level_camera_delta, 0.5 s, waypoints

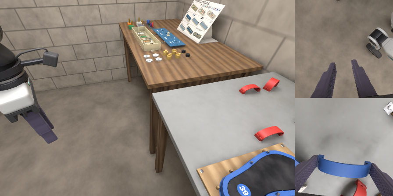R 721 388 -174, 0 100 0, -60 0 -80, 115. L -267 324 227, 0 100 0, 61 -1 -79, 35. Base. Camera 438, 0 66 75, 100 0 0

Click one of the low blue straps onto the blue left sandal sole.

R421457576500477500490 L500500500 B500500500
